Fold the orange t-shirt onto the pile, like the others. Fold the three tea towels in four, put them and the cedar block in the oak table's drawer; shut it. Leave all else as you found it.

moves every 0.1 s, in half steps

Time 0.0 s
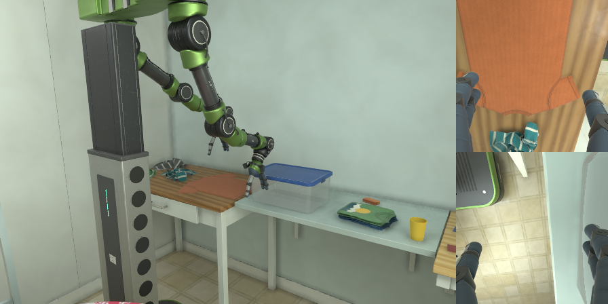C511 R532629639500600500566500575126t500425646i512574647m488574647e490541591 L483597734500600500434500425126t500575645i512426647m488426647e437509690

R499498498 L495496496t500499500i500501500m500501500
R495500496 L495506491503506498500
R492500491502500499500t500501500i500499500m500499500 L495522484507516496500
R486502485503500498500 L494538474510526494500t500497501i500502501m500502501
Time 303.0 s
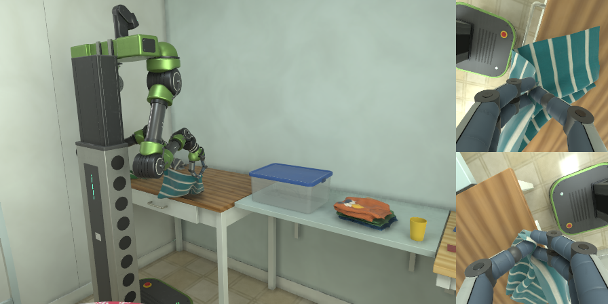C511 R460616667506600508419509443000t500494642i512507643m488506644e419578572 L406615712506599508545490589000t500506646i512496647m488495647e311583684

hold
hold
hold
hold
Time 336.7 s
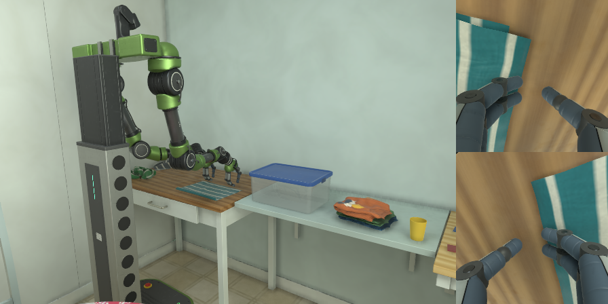C511 R507647735517596520423526442024t500479646i512520647m488520647e443587636 L470648768517597520552474582024t500521645i512480647m488480647e374585701

R497532507494500506500 L509532499
R496518498 L498518497
R495508496 L494508494
R493504492 L493504492
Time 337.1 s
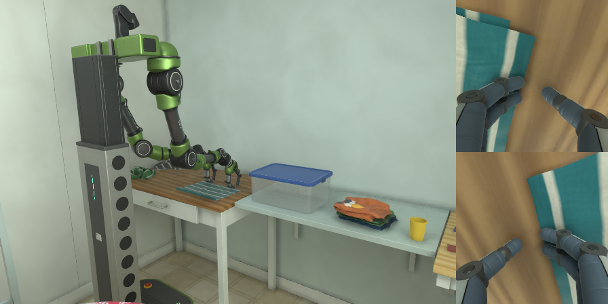C511 R506650735516597518422524441023t500479646i512519646m488520647e444586639 L470650767516597518552476582023t500521645i512482646m488481646e377584703

R492502491 L492502491
R490502487 L488502488i500497501
R489500486i500503501m500501500 L487502487i500496501
R489500486 L486502485m500498500
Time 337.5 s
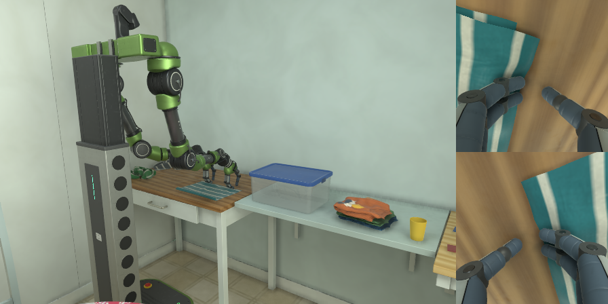C511 R505650734516597518422524441022t500479646i512518646m488519646e443587638 L469651766516597518552476582022t500521645i512483646m488481646e376584702

R489500486i500504501m500502500 L486502485i500495501
R490500487i500505501 L487502487i500494501m500498501
R488502488m500501500 L487500487m500497501
R488500488 L487502487i500494502
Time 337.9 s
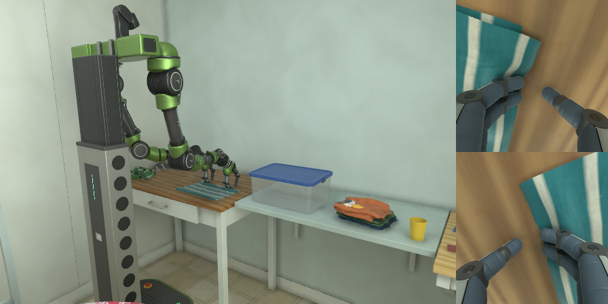C511 R504650732516597518422524441023t500479646i512518646m488520646e442587635 L467650764516597518552476582024t500521645i512481646m488480646e374585700

R489500490i500505502 L487500487
R492494491 L489496490i500495502
R496486493i500505502 L493488492i500494502m500498501
R498470497i500505502 L496472498
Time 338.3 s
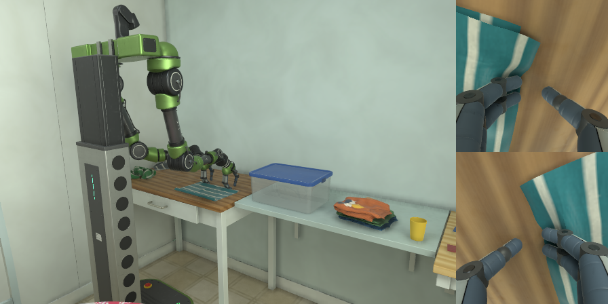C511 R502649731516597518422524441025t500479646i512522647m488520646e441588634 L466650762516597518552476582026t500521645i512478647m488479647e372586699

R499454498 L497454499m500501500
R499440498i500498499 L499438498i500502499
R499436498 L498436497i500504499
R499450498i500497499 L499450498
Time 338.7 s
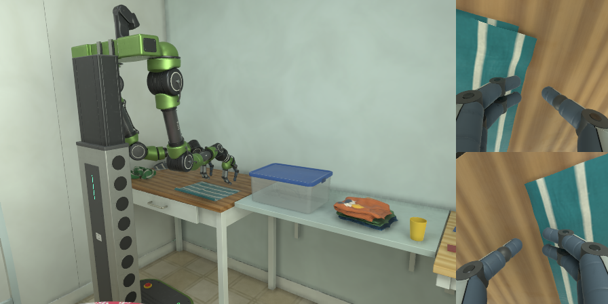C511 R502640730516597518422524442025t500479646i512522647m488520646e440588633 L466641762516597518552476582025t500521645i512478647m488479647e371586699

hold
hold
hold
R498498501
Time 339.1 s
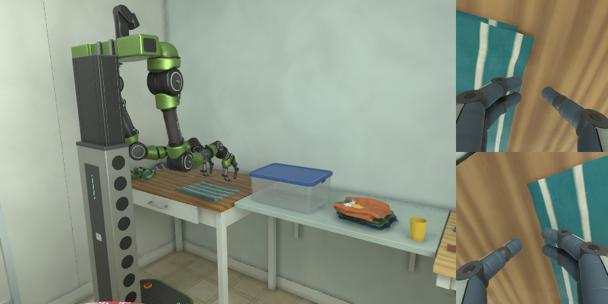C511 R503638730516597518422524441024t500479646i512521647m488520646e440588633 L466639763516597518552476582025t500521645i512479647m488480647e371586699

hold
hold
R511506479492500507500t500499500m500501500 L478506506492500507500t500501500m500499500
R524514462485498514500t500498500i500501500m500502500 L462514514485500514500t500502500i500499500
R531520451479496520500 L451520520478500518500
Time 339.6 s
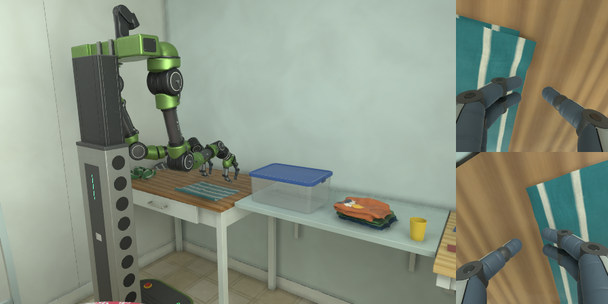C511 R504639728513598515422519441026t500478646i512521647m488521646e441588633 L463639763513598515553481583026t500522645i512479647m488479647e371586699

R531524454476496522500t500498500i500502500m500502500 L453524519475500520500t500502500i500498500m500498500
R522524463476496522500 L463526515475502520500
R517524474476496522500 L474526511475502520500
R509528483 L484528508483500515500
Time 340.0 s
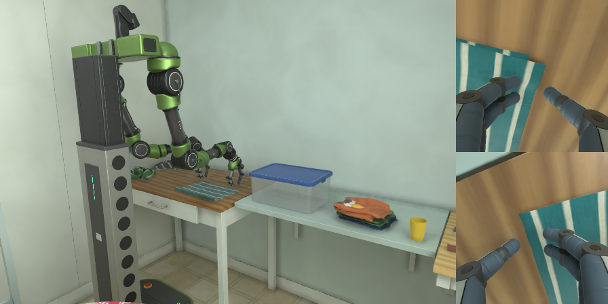C511 R508644721500600502422501438029t500476646i512522647m488523646e446586637 L457644766502600501554498584029t500524645i512478647m488477647e373585704

R505530492491498508500 L490530503
R500532496 L496530500
R499528498 L498528497
R499524498 L499524498500500500500
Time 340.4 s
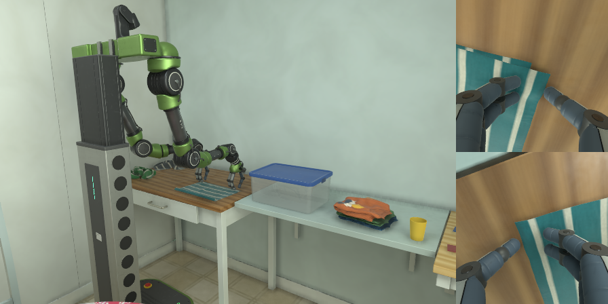C511 R509649720497600498423496437029t500476646i512522647m488523646e448585639 L456649766498600497554504584030t500524645i512477647m488477647e375584706

R499520498 L499520498
R500514500 L500514500
R499512498 L500510500
R497508499 L497510499
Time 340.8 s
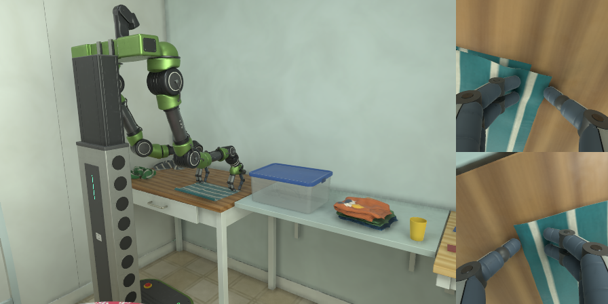C511 R509651720497600498423496437029t500477646i512523647m488523646e448585640 L456651766498600497554504584030t500524645i512477647m488477647e376583706

hold
Rt500499500
hold
hold
Rt500502500i500498500m500498500 L498508497t500498499i500502499m500503499
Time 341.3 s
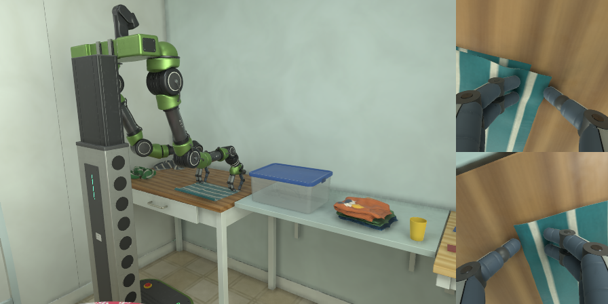C511 R509651720497600498423496437029t500476645i512523646m488523646e448585640 L456651766498600496554504584030t500524645i512477647m488477647e376583706

R496508498t500509497i500493498m500493498 L497508495t500491497i500508498m500508498
R495508496498500501500t500517494i500487496m500487496 L495508496498500501500t500483494i500513496m500514496
R494506494t500518493i500485496m500486496 L494506494t500477490i500519494m500519493
R494504494498500501500t500518492i500484495m500485495 Lt500481491i500517494m500517494
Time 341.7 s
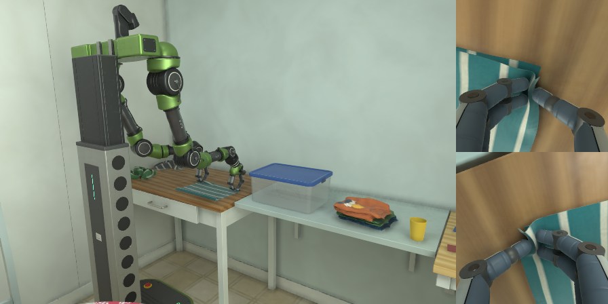C511 R508652720497600497423495437002t500492640i512511643m488511643e448585640 L455652766497600496554505584000t500506639i512490642m488490642e376583706

Rt500515494i500486496m500487496 L497502495t500487494i500513496m500513496
R495500496499500503500i500488496m500488496 L497500495498500501500t500489496m500511497
R495500496t500513494 L495500496i500510497
R494502494t500514493i500487495m500487495 L495502496t500488495i500511497m500512496
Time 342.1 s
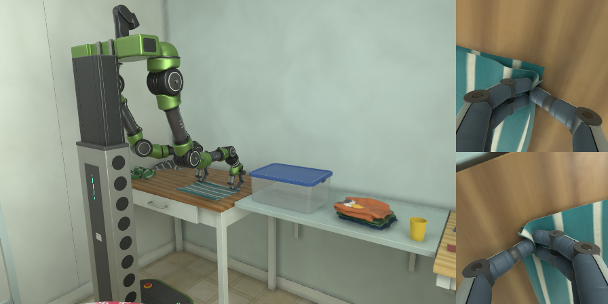C511 R508652720496600497423494437000t500493640i512509643m488509643e448585640 L455652765497600495554506584000t500506640i512492643m488491643e376583706

R494502494498500501500 L494502494498500501500t500487494i500511496
R494502494 Lt500486494i500512496m500513495
R492500495498500501500 L493500492i500512495
R494500494t500515493 Lt500485493m500514494
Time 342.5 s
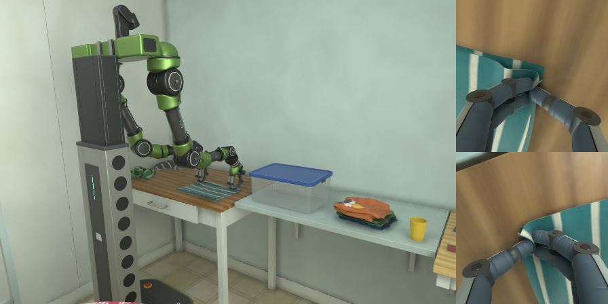C511 R507652719495600496423494437000t500493641i512508644m488509643e448585640 L455652765497600494554506584000t500506641i512492644m488491644e376584706

R494498494 L496500493
Rm500487495 Lt500485492i500513494
Rt500515492i500487494
Ri500486494m500486494
Rt500516492
Rm500486494
hold
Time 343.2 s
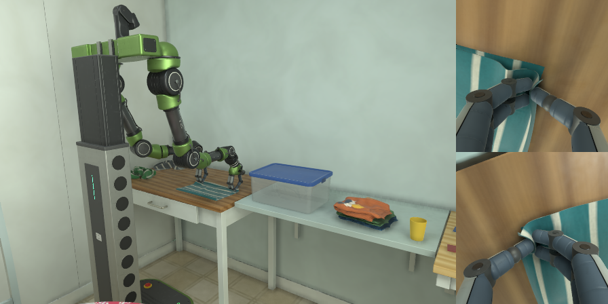C511 R507652719495600496423493437000t500493641i512509644m488509644e448586639 L455652764497600494554507584000t500506641i512492644m488491644e375584705

Rm500485494
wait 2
R495494496502504496500 L495494496503496498500
R494488494504508495500 L491488493505492497500
R489482490507510491500i500485493 L488480488509490495500
R487474487507510491500 L486474485509488495500
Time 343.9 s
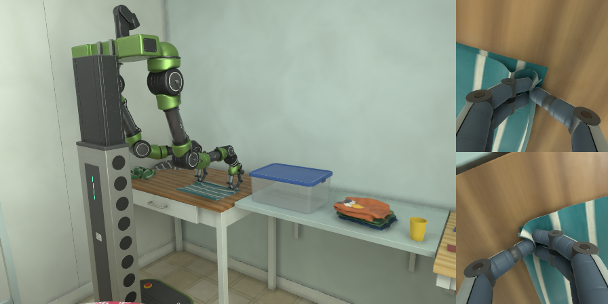C511 R506650718497600498420496439000t500493642i512509644m488509645e446586637 L454651764498600496551504586000t500506641i512492644m488491644e373585704

R482468481505508492500t500517491 L483468480507492496500
R478462476 L477464474m500515493
R472456468 L472456468
R466452462 L466452462
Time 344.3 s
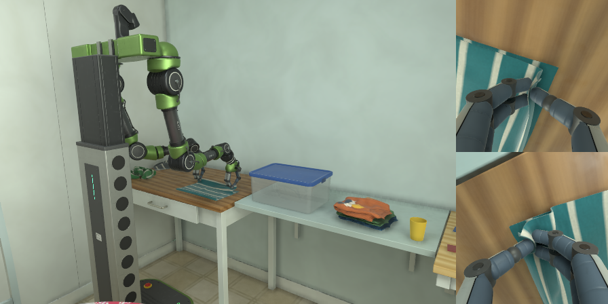C511 R503645715500600500418500442000t500493642i512508644m488509645e442588632 L451645760500600499548500588000t500506641i512492644m488491644e368587700

R462446455 L463446457
R457442451 L460442452
R455436448 L455436448
R451432445 L453432444
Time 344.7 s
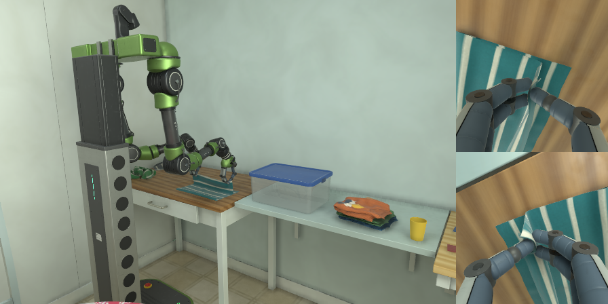C511 R497636707500600500418500442000t500493642i512508644m488509645e437589624 L444636753500600500548500588000t500506641i512492644m488491644e361589695

R449428442 L448428440
R446426437 L446426437
R445426435 L443426436
R445428435 L444426438500500500500
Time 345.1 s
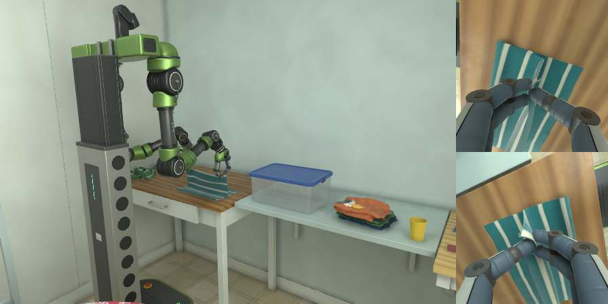C511 R488624698501600500418501442000t500493642i512508644m488509645e431590615 L436624743501600500548500588000t500506641i512492644m488491644e353590690

R447430439500500500500 L447430439
R450434444502500499500 L450434444502500499500
R454438446 L454438446
R455442448503500498500 L455442448503500498500
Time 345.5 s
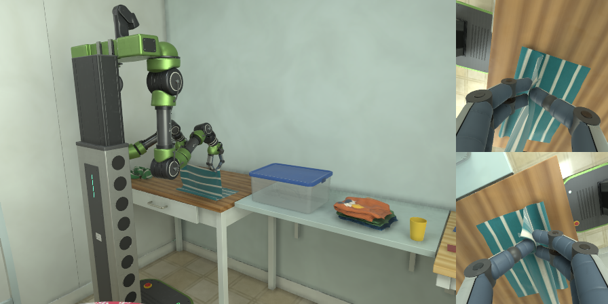C511 R480613688501600501418502442000t500493642i512508644m488509645e427589607 L428613733501600501548499588000t500506641i512492644m488491644e345590686

R458452448 L456452450
R459464450 L457464451503500498500
R461478454 L458480453500500500500
R462490455498500501500 L462490455498500501500
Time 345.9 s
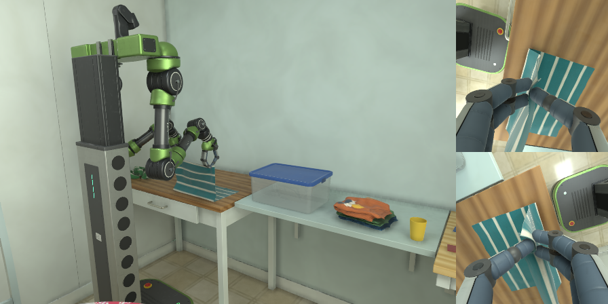C511 R473606680502600502418503442000t500493642i512508644m488510645e423588599 L421606725503600502548497588000t500506641i512492644m488491644e338589684

R464498459497500502500 L464498459496500505500
R466502462495500503500 L467502461496500505500
R477502474 L477502474
R486502485
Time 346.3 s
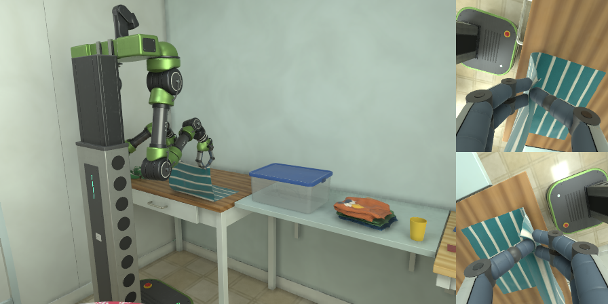C511 R468606674501600500418501442000t500493642i512508644m488510645e421586592 L415606719500600501548499588000t500506641i512492644m488491644e332589683

L495500496498500501500
hold
hold
hold
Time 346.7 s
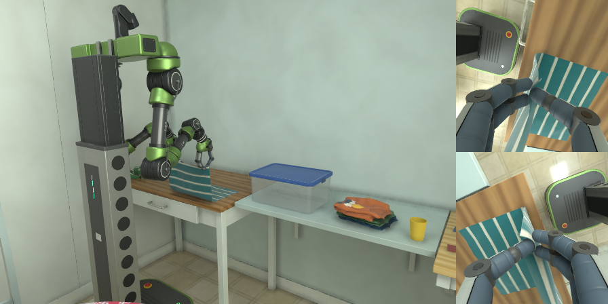C511 R467606673501600500418500442000t500493642i512508644m488510645e421586591 L415606719500600500548500588000t500506641i512492644m488491644e332589683

hold
hold
hold
hold
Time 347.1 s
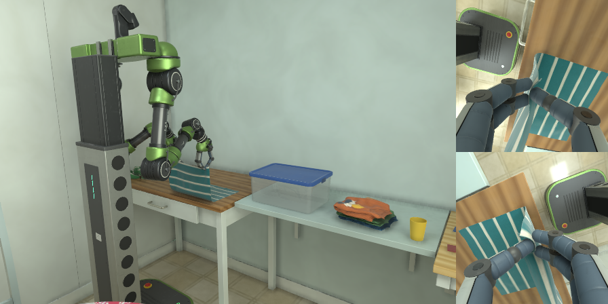C511 R467606673500600500418500442000t500493642i512508644m488510645e421586591 L415606719500600500548500588000t500506641i512492644m488491644e332589683

hold
hold
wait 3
R508504514505500497500 L507504512504500495500
R516510527509500492500 L514510527509498492500
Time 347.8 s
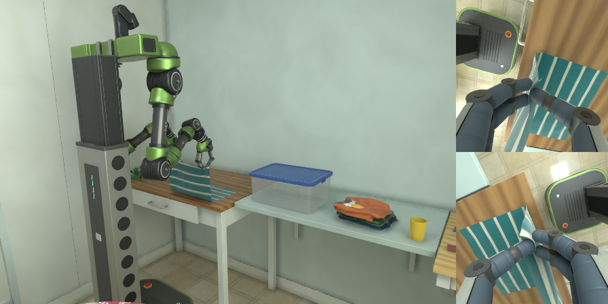C511 R468606674501600501418502442000t500493642i512508644m488510645e421586591 L415606720501600501548499588000t500506641i512492644m488491644e332589683

R525518538513500490500 L521518539513498490500
R529522541513498487500 L525524541514498489500
R532530542513498487500 L529530541513500487500
R535536542513498487500 L531536540515500486500
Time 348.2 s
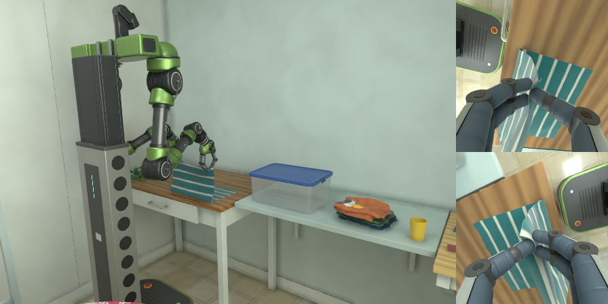C511 R473610681508599508419511442000t500493642i512508644m488510645e421587593 L420611727507599508547490588000t500506641i512492644m488491644e332588682

R535544542514500489500m500484493 L534544541515500486500
R537552543516500488500 L535552539515500486500
R536558541516500488500 L536558541513500487500t500485492
R536562541515500486500 L534562541514498489500
